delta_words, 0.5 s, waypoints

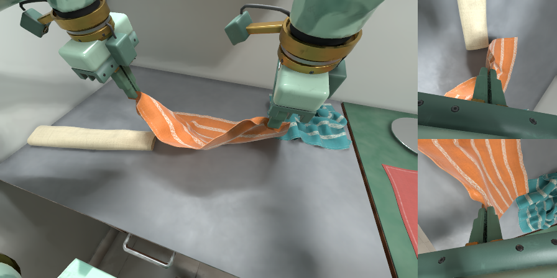R 117 199 212, 7 98 19, 30 -20 93, 2. L -162 201 302, 6 98 20, 31 -21 93, 2. Base. Head 18 50. Camera 1163, 0 77 64, 100 0 0

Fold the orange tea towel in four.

R left 1 up 54 near 2 tipaway 0 open 2 L up 54 near 3 tipaway 0 close 2 B500500500
